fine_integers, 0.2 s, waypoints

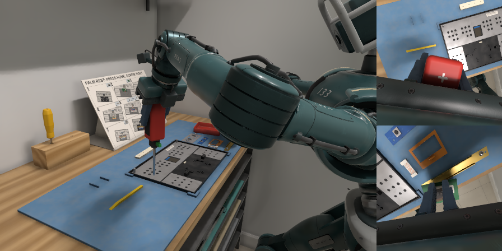R 421 -255 75, 0 1 -100, -36 -93 -1, 13. L 514 213 243, 38 -22 -90, -51 -86 0, 42. Base. Camera 176 779 458, 37 -87 -33, -91 -40 5
42051,-25505,7524,-30821,5718,38,1273,51384,21307,24258,28512,-7756,6569,4182,0,0,0

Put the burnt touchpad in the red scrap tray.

42065,-25386,7562,-30863,5722,45,0,51368,21479,24309,28477,-7746,6592,3189,-55,-467,-173
